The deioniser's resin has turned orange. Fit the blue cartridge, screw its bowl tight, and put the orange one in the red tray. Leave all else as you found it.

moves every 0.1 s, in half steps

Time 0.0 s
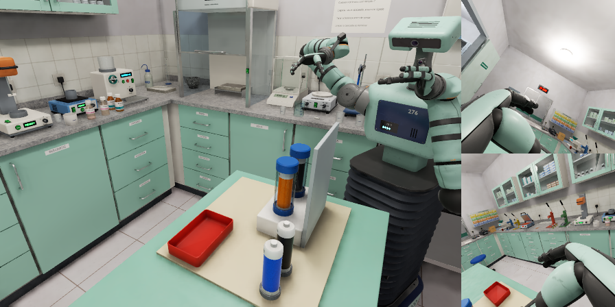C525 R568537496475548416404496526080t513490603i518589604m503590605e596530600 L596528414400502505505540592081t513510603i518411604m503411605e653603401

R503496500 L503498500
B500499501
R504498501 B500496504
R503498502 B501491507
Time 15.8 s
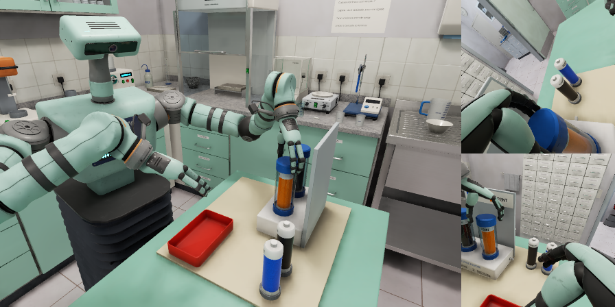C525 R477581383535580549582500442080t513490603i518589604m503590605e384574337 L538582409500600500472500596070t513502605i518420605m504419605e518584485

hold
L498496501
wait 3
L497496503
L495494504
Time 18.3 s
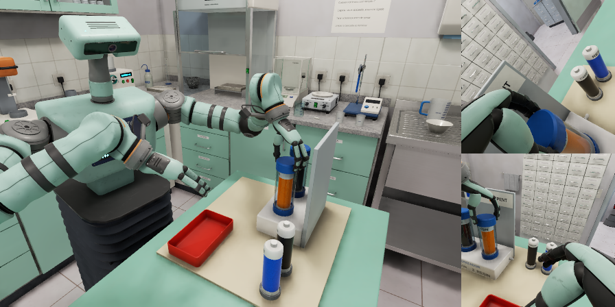C525 R477581383535580549582500442080t513490603i518589604m503590605e384574337 L537582408499600500429499570050t511492605i518430605m503429605e519580486

L498496504500414500500t500491500i500506500m500503500
L497496503500408500500t496500500i501500500m501500500
L496496501502408499500i500501500e493406467
L497496503502414499500t498500500i500501500m500499500e484386469
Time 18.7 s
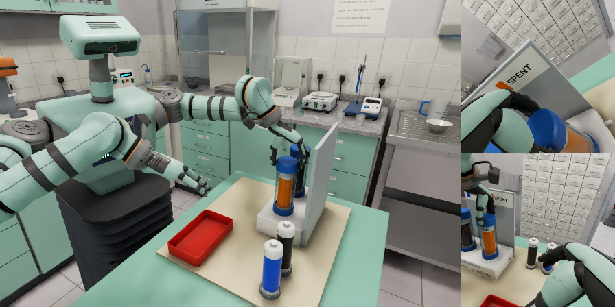C525 R477581383535580549582500442080t513490603i518589604m503590605e384574337 L538582408499600500401499510054t510493605i519427605m504427605e519563481

L498496504499430498500t499501500i499500500e478398471
L498494507499454498500t499504499i499496500m499496500e479428478
L497494505500492500500t501510499i499492500m499491500e490466495
L498494504500528500500t502507500i499492500m500493500
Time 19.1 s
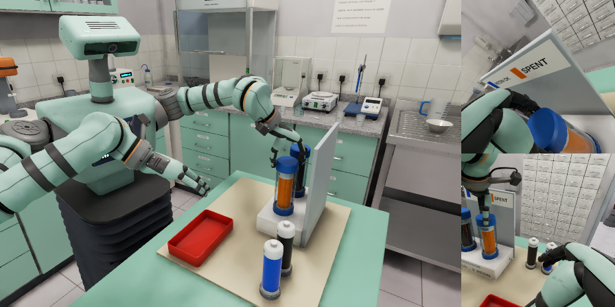C525 R477581383535580549582500442080t513490603i518589604m503590605e384574337 L537581408500600500403500478062t509497604i518423605m503422605e516546478

L500498503498560501500t503503500i499497500m500498500
L498500501500584503500i500502500m500503500
L500498503500594500500i500503500e521584550
L500496503500596500500t501499500
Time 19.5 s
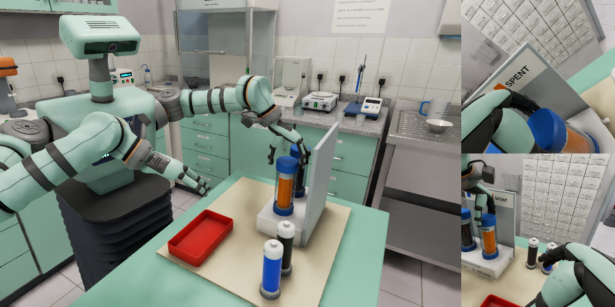C525 R477581383535580549582500442080t513490603i518589604m503590605e384574337 L537582408500600500406500535066t512500604i518421605m503421605e520559488

L500496503500596500500
L497496503500596500500
L497498503500596500500
L498498501500598500500e497544490
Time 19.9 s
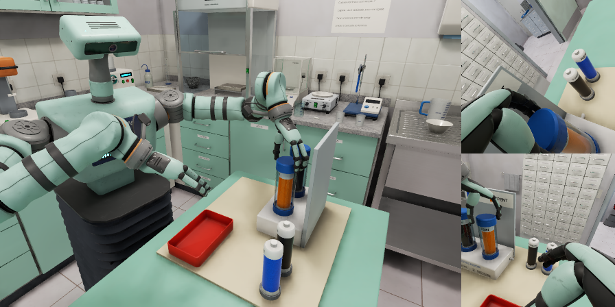C525 R477581384535580549582500442080t513490603i518589604m503590605e384574337 L538581409499600501454499589065t512500604i518422605m503422605e521570495

L498498501500598500500
L498498501500596500500
L497498500499596498500
L497498500499596498500t500496500i500502500m500503500
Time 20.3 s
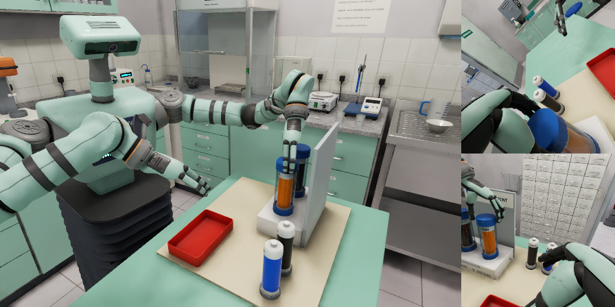C525 R477581384535580549582500442080t513490603i518589604m503590605e384574337 L538582409499600500526500597065t512500604i518422605m503422605e520574488

L496496501500596500500t500494500i500508500m500505500
L496496501500590500500t500494500i500504500
L497496500500570497500t500494500i500504500m500505500
L496496501500544497500t500499500i500504500m500505500
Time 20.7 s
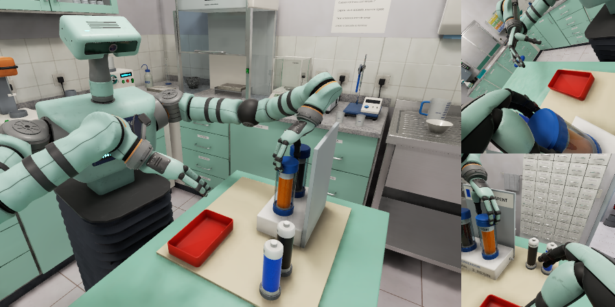C525 R477581383535580549582500442080t513490603i518589604m503590605e384574337 L538582409499600500579501561055t513495604i518427605m503427605e516565473

L495496504502502499500t500494501i500503500m500501500
L497496503502460499500t500481498i500510499m500504499
L498496504502424499500t502468494i499517498m500508498e521548559
L498496504500402500500t504466493i499518497m500509498
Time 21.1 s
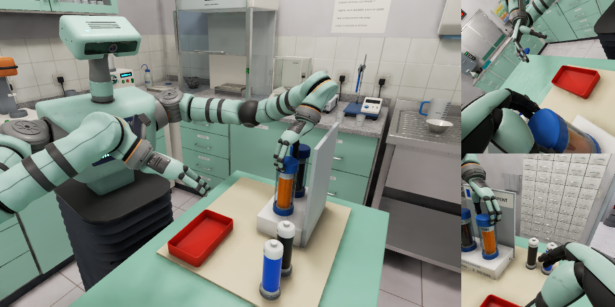C525 R477581383535580549582500442080t513490603i518589604m503590605e384574337 L538582409500600501563499578051t511492604i518429605m503429605e518569479

L497496503499394498500t504469493i499519497m500510498
L496496501499394498500t504474495i499517498m500509498
L496496501498394501500t503479497i499514499m501507499e505500546
L496496501498392501500t503483498i499511499m501505499
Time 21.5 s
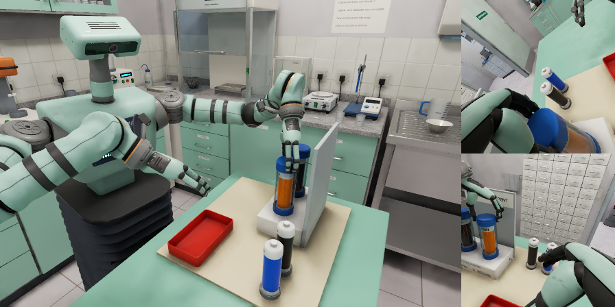C525 R477581384535580549582500442080t513490603i518589604m503590605e384574337 L538581409500600501487499599050t512492604i518428605m503429605e521573493

L496496501500392500500t503487499i499509500m501504500
L496496501500394500500t503490500i499507500m500504500
L497496500500394500500t503491500m500504500
R497496500 L497496500502400499500t502493500i500506500
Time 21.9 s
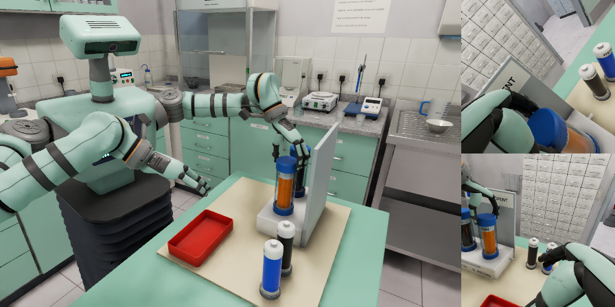C525 R477581384535580549582500442080t513490603i518589604m503590605e384574337 L538581409499600500419499559052t512492605i517427605m503428605e521563493

L498496501502420499500t501497500i500502500m500501500e491460452
L498494501500448497500t499500500i500499500m500499500
L497496503502492499500t500501500i500499500m500498500
L497496503500532500500t500501500i500498500m500498500
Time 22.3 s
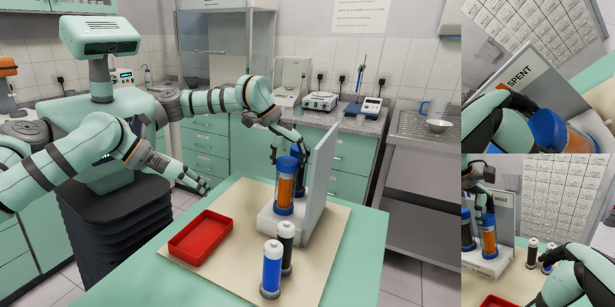C525 R477581383535580549582500442080t513490603i518589604m503590605e384574337 L538581408500600500403500526055t511493605i518426605m503427605e520557487

L498496504500568500500t501502500i500498500m500497500
L498498504500592500500t500507500i500495500m501495500
L500498503500604500500t501506500i500495500m501495500
L501498502500608500500i500498500m500498500e501554510
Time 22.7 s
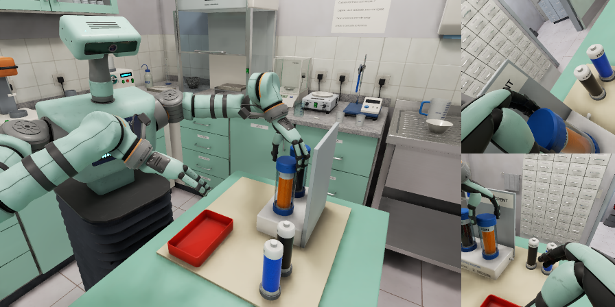C525 R477581384535580549582500442080t513490603i518589604m503590605e384574337 L537581409500600500430499571062t512497605i518422605m503423605e521567495

L500498500500610500500i500501500
L498498501500610500500m500501500
L498496501500608500500
L497496500499608498500t500498500i500503500m500502500
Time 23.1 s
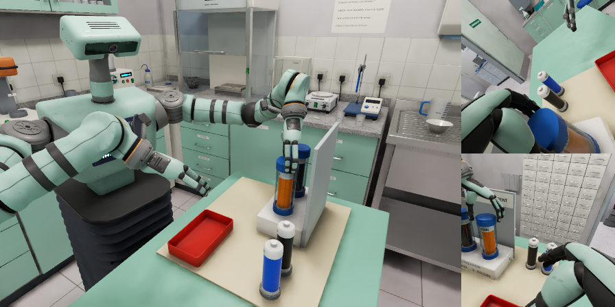C525 R477581383535580549582500442080t513490603i518589604m503590605e384574337 L538581409499600501506499600066t513500605i518422605m503422605e521573490

L496496501499608498500t500492500i500505500m500505500
L496496501500602500500t500490500i500505500
L497496500500580497500t500496500i500505500m500505500
L496496501500554497500t500502500i500505500m500505500
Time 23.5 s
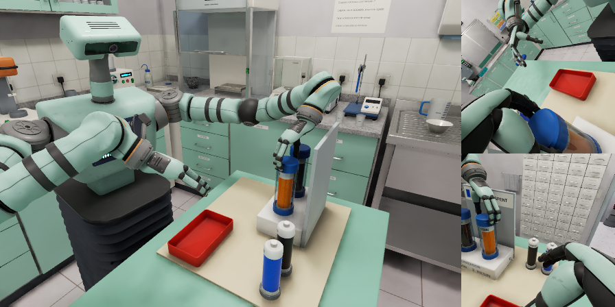C525 R477581383535580549582500442080t513490603i518589604m503590605e384574337 L538581409499600500575501567055t513494605i518427605m503426605e517565473

L496496501502528499500t499500500i500501500m500500499
L497496503t499486499i500507500m500503499
Lt500472496i500514499m500507499
Lt501464492i499520497m500510498
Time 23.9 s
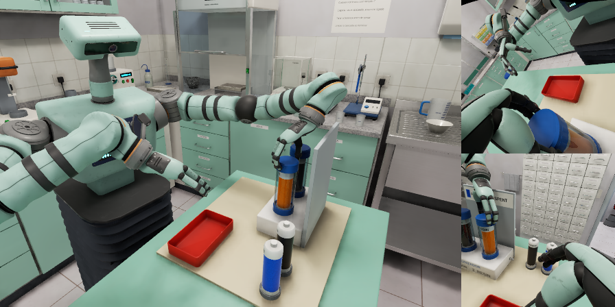C525 R477581383535580549582500442080t513490603i518589604m503590605e384574337 L538581409499600500586500552053t514494605i518429605m503429605e515562469

L497496503499496498500t501468494m500509499
L496498501500476500500t501470494m500511499
L496498501502452499500t501474495i500518498m501510499
L498498501502426499500t501477496i500514498m501508499e519548557
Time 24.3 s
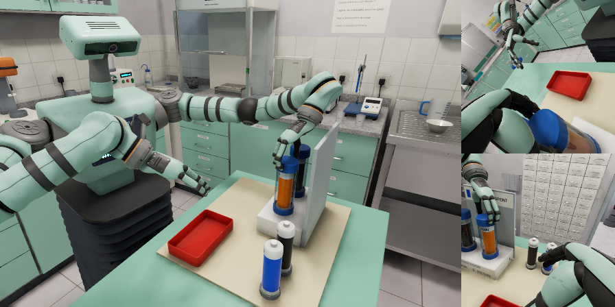C525 R477581383535580549582500442080t513490603i518589604m503590605e384574337 L538581409500600500574500567051t513493605i518430605m503429605e517566475

L498498501500404500500t501481497i500511499m501506499
L498498501500394500500t501484498i499509499m500505499
L498498501500394500500t501486499i499508500m500504500
L497496503499394498500t501488499i499507500e506498547
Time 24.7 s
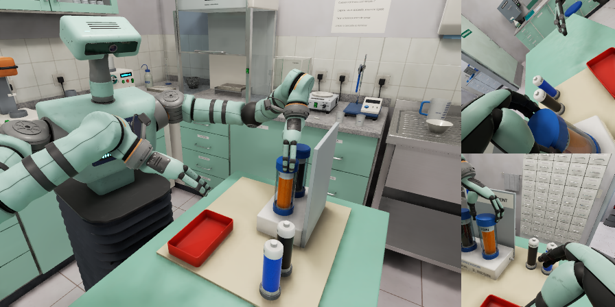C525 R477581384535580549582500442080t513490603i518589604m503590605e384574337 L538581409500600501507499600052t513493604i518429605m504429605e521573491

L497498503499394498500
L498498501500394500500t502486499i499509499
L498498501501394502500t502482498i499512499m500507499
L498498501500394500500t502481498i499513499
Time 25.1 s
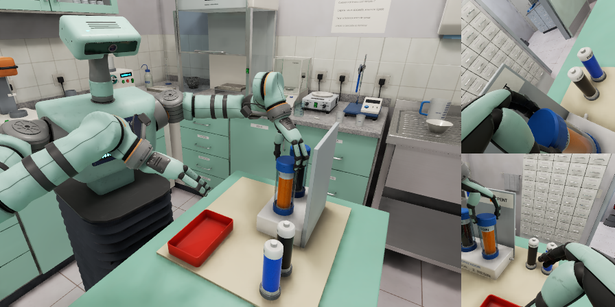C525 R477581383535580549582500442080t513490603i518589604m503590605e384574337 L538581409500600500432500573052t513493604i518429605m504428605e521565495

L498498501500400500500t501486499i499510500m500506499
L498496501500422500500t500495500i500503500m500502500
L497496503500450500500t500501500i500499500m500499500
L497496503500492500500t500501500i500498500m500498500e498504486
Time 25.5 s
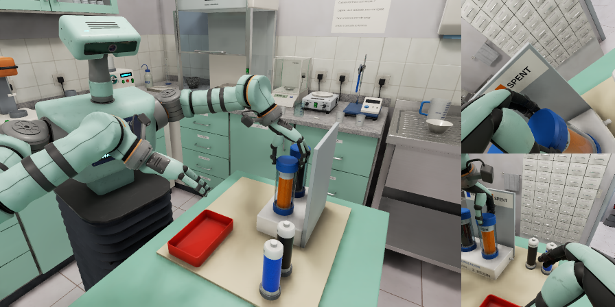C525 R477581383535580549582500442080t513490603i518589604m503590605e384574337 L538581409500600500403500523053t513494604i518428605m503428605e520555487

L498498504501532502500t500502500i500498500m500498500
L498498504501568502500t500502500i500498500m500497500
L498496501498594501500t500506500i500495500m500494500
L498496501498604501500t500505500i500495500m500496500
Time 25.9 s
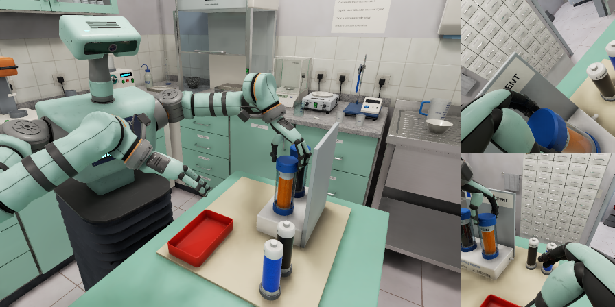C525 R477581383535580549582500442080t513490603i518589604m503590605e384574337 L538581409499600500423499564060t513497604i518424605m503424605e521564493

L500498503500608500500i500497500
L500498503499608498500
L498498501499608498500e496532467
L497498500500610500500
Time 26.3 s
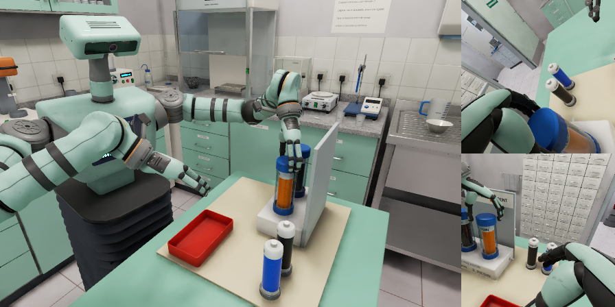C525 R477581384535580549582500442080t513490603i518589604m503590605e384573337 L538581409500600500495500600066t513500604i518421605m503422605e521573493

L497498500500610500500t500497500i500503500m500503500
L497496500500608500500t500495500i500508500m500505500
L496496501499602498500t500495500i500505500m500505500
L496496501499578498500t499495500i500505500m500505500
